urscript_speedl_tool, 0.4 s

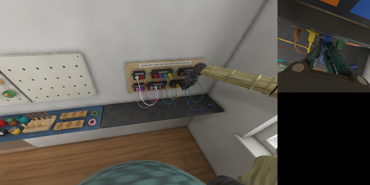R 412 510 674, -5 94 35, 99 0 15, 14. Base. Camera 1433, 0 65 76, 100 0 0

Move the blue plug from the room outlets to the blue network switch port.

speedl(in_tool([0.006, -0.005, 0.002, 0.00, -0.01, -0.01]), a=5)
rq_move(187)
set_base([-0.001, 0.000, -0.005])
